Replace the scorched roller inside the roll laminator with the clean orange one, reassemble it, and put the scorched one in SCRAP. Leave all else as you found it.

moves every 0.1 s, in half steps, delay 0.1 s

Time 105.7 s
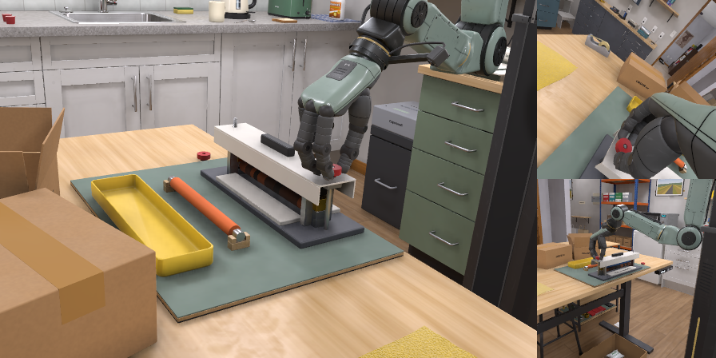C521 R528572458500600500426500433020t520536648i531575649m508576649r487552567e604536542

R498500500498442500500m500495498
R500500500498440500500
R500498500500438500500t500511497i499496499m500496499
R500500500500434500500
R500500498500430498500t500510498
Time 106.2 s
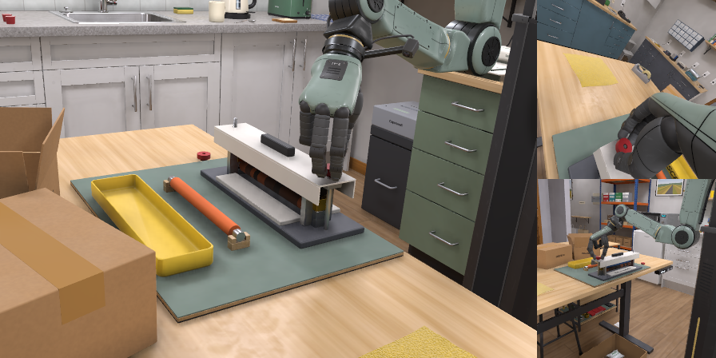C521 R528572458499600500476499403021t520535648i530575650m508576649r487552567e598535538

R500500500500426498500t500509498i500496499m500497499
R500500500500422500500i500497499
R500500498502422500500t500508498
R500500498502438498500t500505499i500499500m500499500
R500498498500468498500t500501500i499500500m500499500
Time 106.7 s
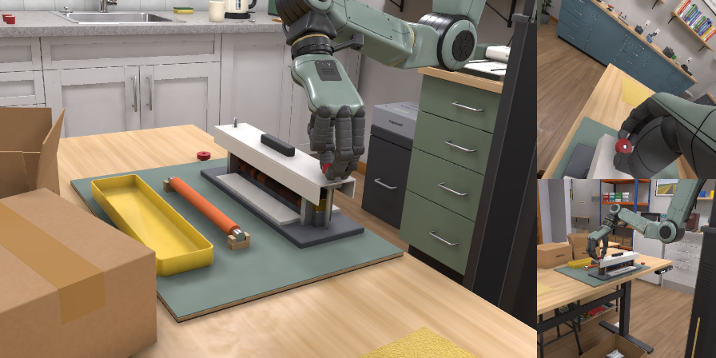C521 R528572458499600499543500410022t520535649i531575650m508576650r487552567e582531529

R500498500500508498500t499500500i500501500m500501500
R500500500502548498500t499500500
R502500500502572500500t499500500i500501500m500502500
R502500500500578500500t500499500i500501500
R502500500500576500500t500496500i500505500m500505500
